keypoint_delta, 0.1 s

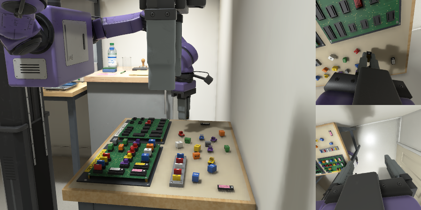R 11 50 367, 0 100 0, -14 0 -99, 94. L 91 291 1005, 1 100 -1, 56 0 83, 13. Base. Camera 357, 0 24 97, 100 1 0

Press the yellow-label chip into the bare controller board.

R500500500 L481497490500500483500501519 B500500500
